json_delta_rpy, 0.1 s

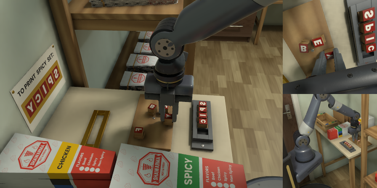R 435 -242 35, 0 0 -100, -91 42 0, 19. Base. Camera 596 189 500, -16 -75 -64, -96 26 -6

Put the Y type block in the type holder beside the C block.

{"arm": {"position": {"x": -0.1, "y": 0.0, "z": 9.0}, "grip": 0.10}}
